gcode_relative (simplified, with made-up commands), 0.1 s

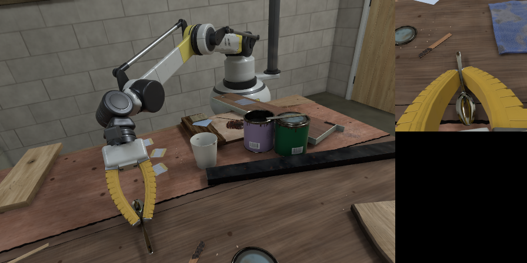R 889 -383 30, 74 22 -64, 35 -93 9, 4. Camera 1203 -249 380, -88 -1 -47, 6 99 -12

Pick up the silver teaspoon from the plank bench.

G91 G1 X-5.8 Y-1.3 Z2.0 A0.0 B-0.1 C1.0 S4.5
